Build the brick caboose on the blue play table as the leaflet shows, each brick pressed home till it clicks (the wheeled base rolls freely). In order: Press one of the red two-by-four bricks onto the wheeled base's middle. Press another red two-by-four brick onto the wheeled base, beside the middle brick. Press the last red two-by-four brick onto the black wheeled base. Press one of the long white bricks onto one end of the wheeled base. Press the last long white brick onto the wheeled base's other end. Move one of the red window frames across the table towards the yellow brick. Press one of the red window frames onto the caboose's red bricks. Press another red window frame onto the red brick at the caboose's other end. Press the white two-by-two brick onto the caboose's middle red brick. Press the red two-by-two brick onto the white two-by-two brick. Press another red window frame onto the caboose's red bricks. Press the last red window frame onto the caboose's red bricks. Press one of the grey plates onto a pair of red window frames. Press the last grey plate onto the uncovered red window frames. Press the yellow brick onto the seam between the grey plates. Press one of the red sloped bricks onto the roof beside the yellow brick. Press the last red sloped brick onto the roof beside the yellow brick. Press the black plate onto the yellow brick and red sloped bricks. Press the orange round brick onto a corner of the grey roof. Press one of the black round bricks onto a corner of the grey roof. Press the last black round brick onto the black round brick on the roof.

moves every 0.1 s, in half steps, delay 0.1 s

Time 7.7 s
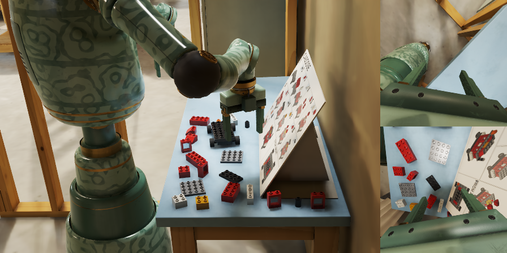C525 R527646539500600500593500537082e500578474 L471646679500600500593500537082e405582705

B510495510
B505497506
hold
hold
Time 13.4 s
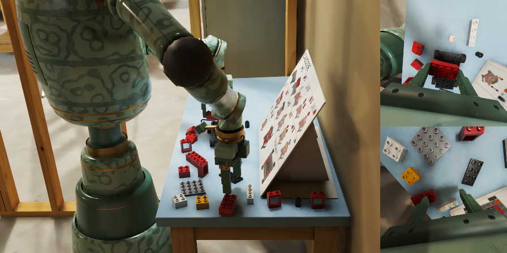C525 R514668514500600500538500593075e494568461 L512660599499600500600501502063e456605647

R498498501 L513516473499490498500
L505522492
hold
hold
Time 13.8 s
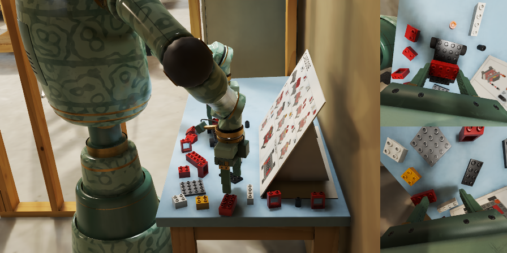C525 R514668514500600500538500593075e494567461 L513663597499600500600501505063e458605643

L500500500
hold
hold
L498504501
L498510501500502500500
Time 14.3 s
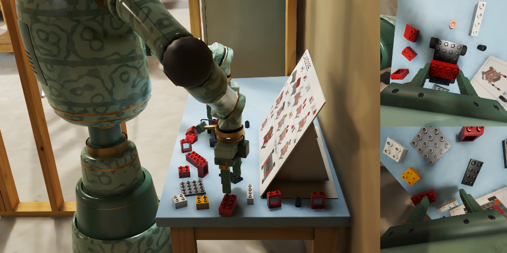C525 R514668514500600500538500593075e494567461 L513664597500600500600500505063e458605643

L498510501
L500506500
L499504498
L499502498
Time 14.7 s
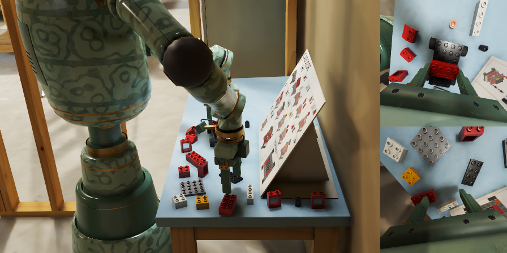C525 R514668514500600500538500593075e494567461 L513665597500600500600500504063e458605643

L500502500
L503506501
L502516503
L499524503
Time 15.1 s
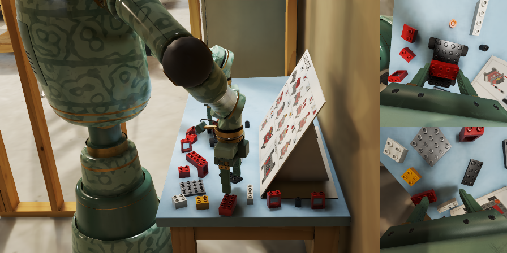C525 R514668514500600500538500593075e494567461 L513666597499600500600501504063e458604643

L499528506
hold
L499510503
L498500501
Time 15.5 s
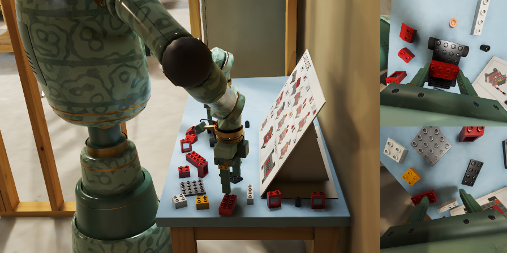C525 R514668514500600500538500593075e494568461 L513667597500600500600500504063e458605643

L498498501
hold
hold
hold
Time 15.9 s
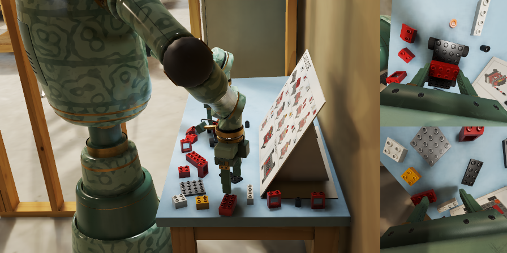C525 R514668514500600500538500593075e494567461 L513667597500600500600500505063e458605643

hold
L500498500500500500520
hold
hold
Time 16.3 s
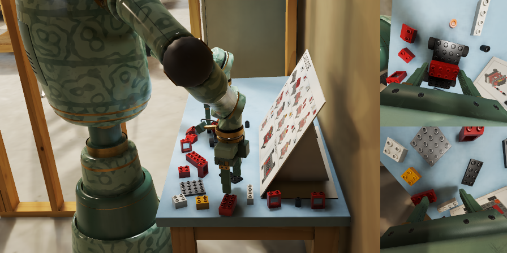C525 R514668514500600500538500593075e494567461 L513667597499600500600501505082e458605643

L500500500
R498490504500506500500 L500492500
R493472511500516500500 L500474500
R487466525500534500500 L498454504500498500500
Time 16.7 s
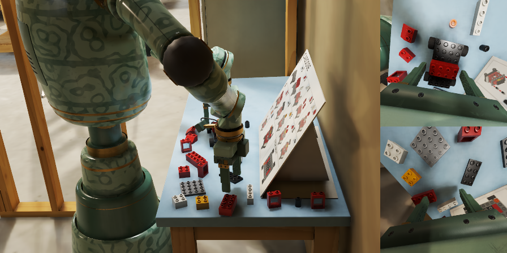C525 R513665515500600500543500591075e494566461 L513664597500600500600500504083e458605643

R481474538500552500500 L493436511500496500500
R478484547500564500507 L485440533500492500500
R475494551501568502500 L473464562501484502500
R474498552501570502500 L462486586501476502500
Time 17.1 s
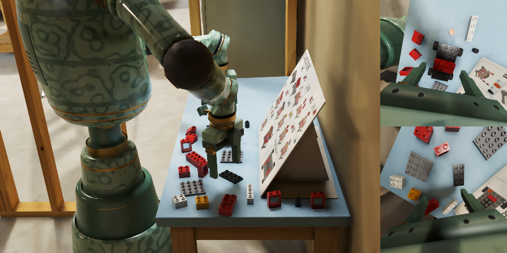C525 R509661524500600500577499564082e494571463 L510653604500600500599500511083e455606650

R473500550498570501500 L455496597500472500500e441516571
R473500550498570501500 L451500602500472500500e433512571
R474500552500570500500 L451504602501472502500e434506572
R475500551500570500500 L460510587501476502500e445502559
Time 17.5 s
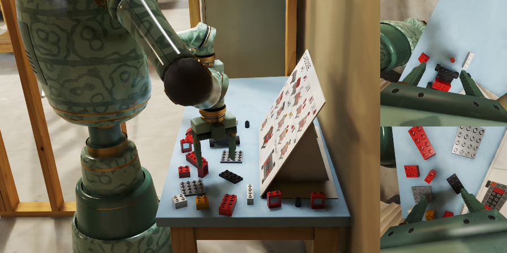C525 R503661535500600500599500517082e492582468 L501653625501600500595500531083e442608666

R475500551500570500500 L473518562501482502500
R474498549500570500500 L483518537501490502500
R474498549500570500500
R474500549500568500500
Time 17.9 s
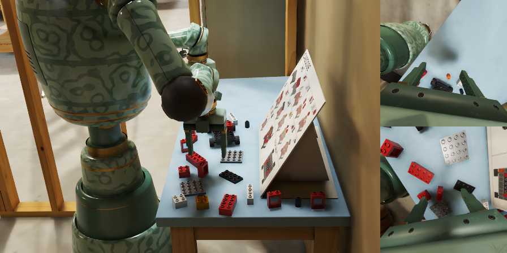C525 R498661546500600500594500466082e489593476 L497656634500600500592500539083e435608671

R475500551501568502500
R477500550501568502500
R477500546500566500500
R480506539500554500500
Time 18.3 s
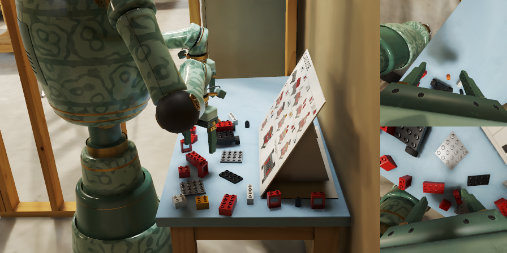C525 R493661557500600500566500425082e484603485 L497656634500600500592500539083e436608671

R487516525500536500500
R494526513500518500500
R498528504
R498522501
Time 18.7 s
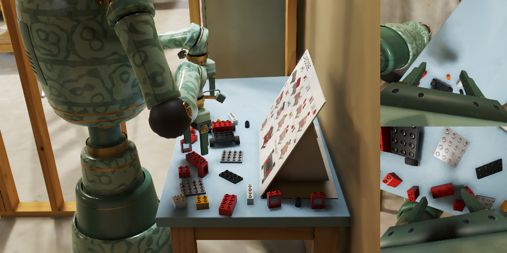C525 R492666560500600500552500415082e481607489 L497656634500600500592500539083e436608671

R499510498
hold
hold
hold
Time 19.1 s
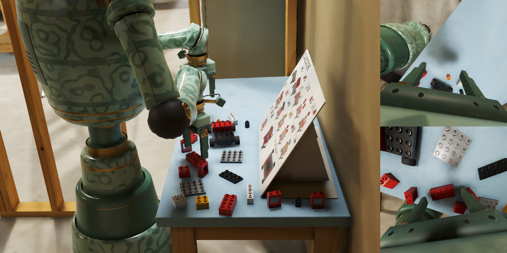C525 R491668560500600500552500415082e480607489 L497656634500600500592500539083e436608671

R497508502
R496516505
R495524503
R498526501
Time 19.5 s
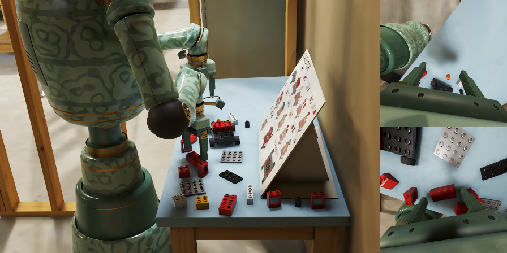C525 R491671561500600500552500415082e480608490 L497656634500600500592500539083e436608671

R498522501500498500500
R500514500
R500508500
hold
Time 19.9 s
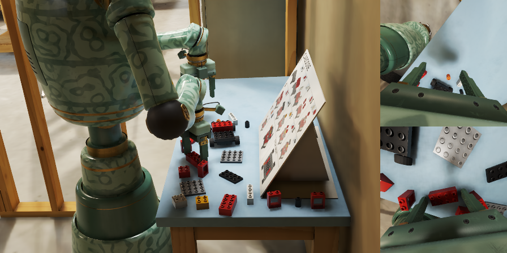C525 R491675561500600500553500415082e479608491 L497656634500600500592500539083e436608671

hold
R500500500502500499460
R500500500502500499460
R500498500500500500460
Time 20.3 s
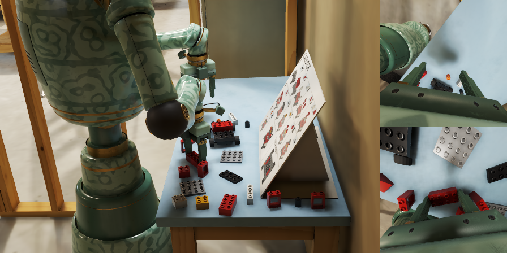C525 R491675561500600500553500415063e479608490 L497656634500600500592500539083e436608671

R500498500500500500490
R500498500500500500490
R499500498500500500490
hold
R500500500
hold
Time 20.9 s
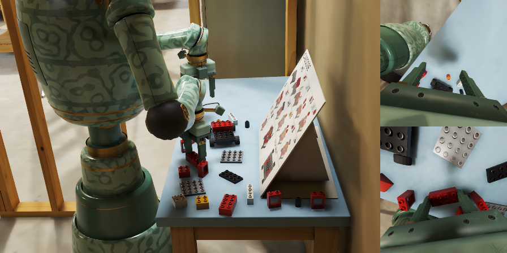C525 R491675561500600500553500415063e479608490 L497656634500600500592500539083e436608671

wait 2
R500478500
R503454505500494500500
R516432518500478500500
R529422531497462499500
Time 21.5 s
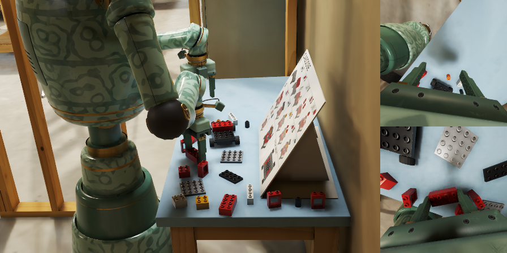C525 R491668561500600501556500417063e482607491 L497656634500600500592500539083e436608671

R542434547497446499500
R549460559498434501500
R554482563500428500500
R556492562500428500500
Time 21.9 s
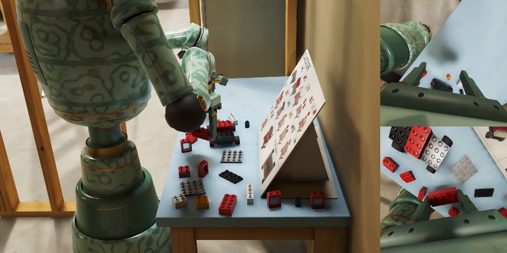C525 R501657572500600500585500448063e494607503 L497656634500600500592500539083e436608671

R552496559502430499500
R548500557502434499500
R537508543502450499500
R524516527502468499500
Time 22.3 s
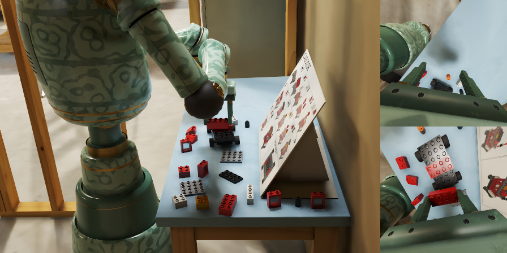C525 R512657584500600500600500495063e502606514 L497656634500600500592500539083e436608671

R512524511502484499500
R502528503
R499524506
R498516508
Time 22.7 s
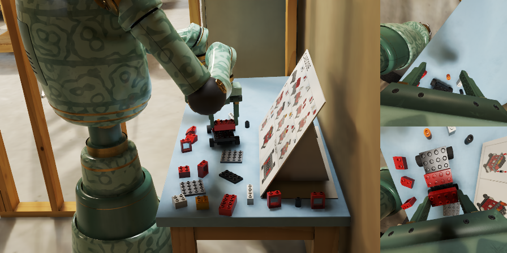C525 R514662587500600500600500505063e501607516 L497656634500600500592500539083e436608671

R497506507
hold
hold
hold
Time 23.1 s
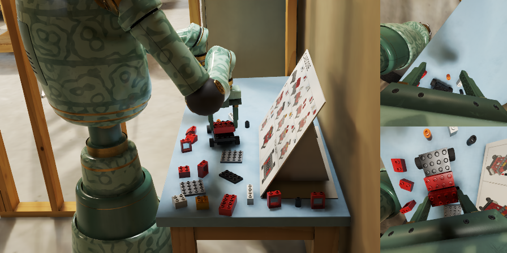C525 R514664588500600500600500505063e501607517 L497656634500600500592500539083e436608671

R498502501497500499500
R497506502
R498506504498500501500
R499506506
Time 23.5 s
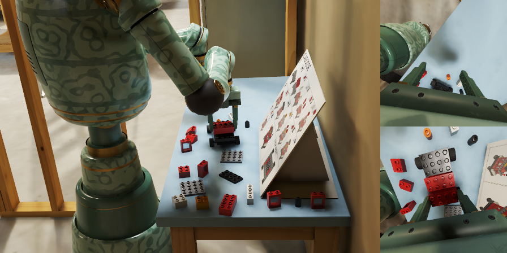C525 R513665589500600499600500505063e501607518 L497656634500600500592500539083e436608671

R499506506
R499504503
R498504501
R498504501
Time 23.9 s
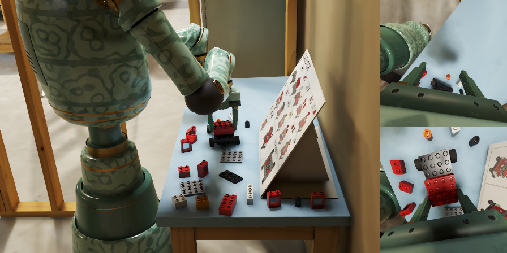C525 R513666589500600499600500505063e500608519 L497656634500600500592500539083e436608671

R501504502
R503506501
R502514499
R501524497
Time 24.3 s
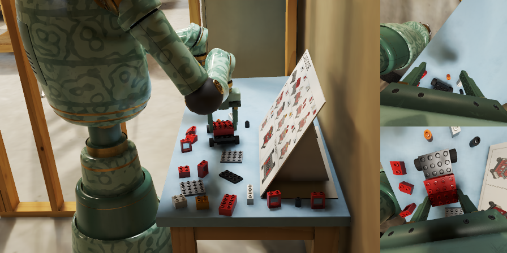C525 R513666590499600499600501505063e500608520 L497656634500600500592500539083e436608671

R501528494
hold
R500510496
R500500496e494504502
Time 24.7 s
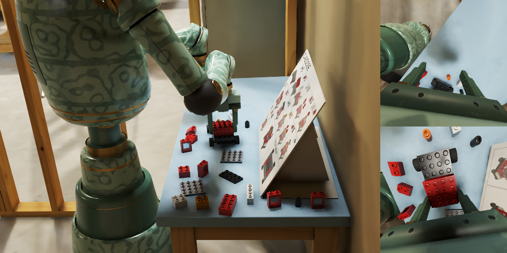C525 R513668590500600499600500505063e500608519 L497656634500600500592500539083e435608671

R501498497
hold
hold
hold
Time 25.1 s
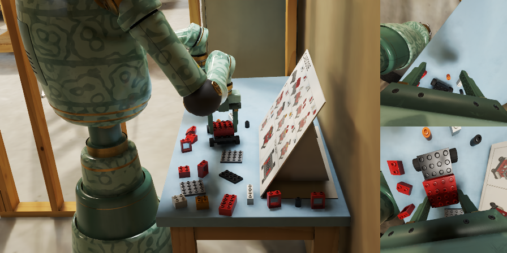C525 R513668589500600499600500505063e499608520 L497656634500600500592500539083e436608671

R500498500500500500520
hold
hold
hold
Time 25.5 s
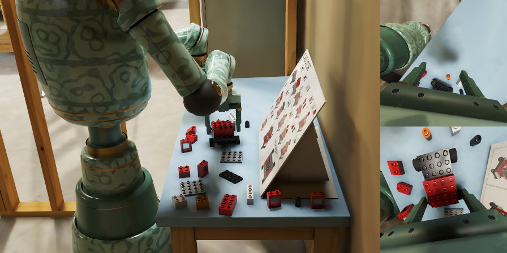C525 R514668590500600499600500505083e499608520 L497656634500600500592500539083e436608671

R499488498 L496490509
R497470499 L494474525
R500456496500498500500 L489452550
R499450487500494500500 L482432580
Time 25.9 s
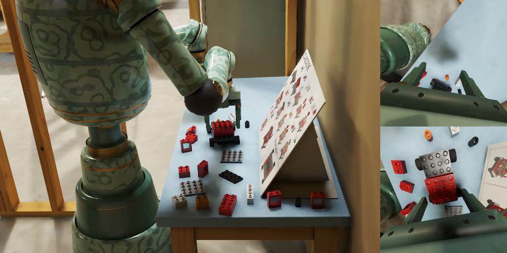C525 R513662589500600499600500506083e500607519 L495650639500600500592500539083e434606676

R496460460500482500500 L478430599
R494482423500468500500 L475446603e461458570
R493498396500458500465 L478472589e459472547
R491502380500454500500 L484500565e465488522
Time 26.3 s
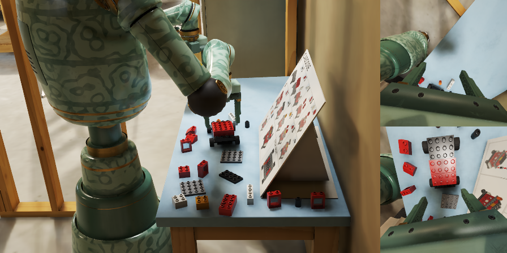C525 R512657575500600500596500526079e501603504 L491639660500600500592500539083e427598691

R490500376500450500500 L491510539
R491500378498450501500
R491502378498450501500
R491502378500450500500 L500500500
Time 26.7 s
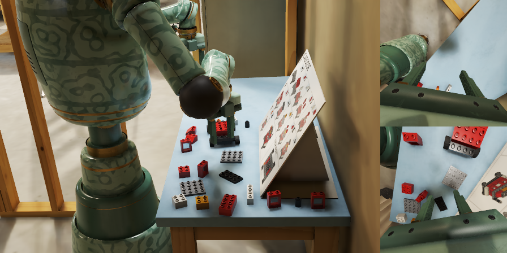C525 R510657549500600500580500559048e497590479 L490641664500600500592500539083e424597692

R490502376500450500500
R490506379500450500500
R490522379500450500500
R491544380500450500500
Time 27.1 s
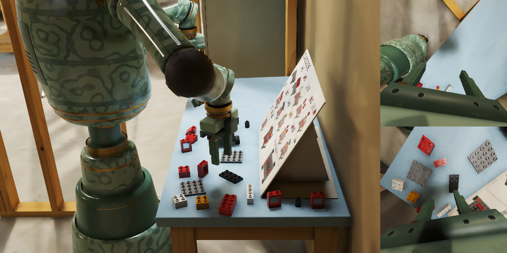C525 R508660519500600500549500587048e493569461 L490641665500600500592500539083e424597692

R494552397500456500500
R495542425500468500500
R497526457500482500500
R495510482
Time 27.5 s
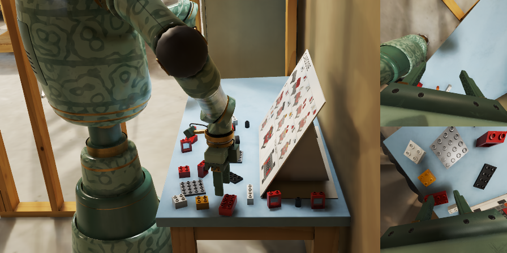C525 R507668506500600500531500595048e491561458 L490641664500600500592500539083e424597692

hold
hold
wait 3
R501500502
hold
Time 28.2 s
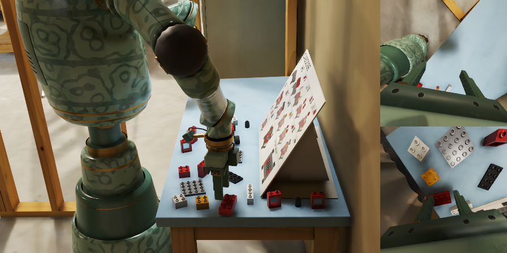C525 R507668505500600500531500595048e491561458 L490641665500600500592500539083e424597692

hold
hold
R504492491500498500534
R510486479
R513492475
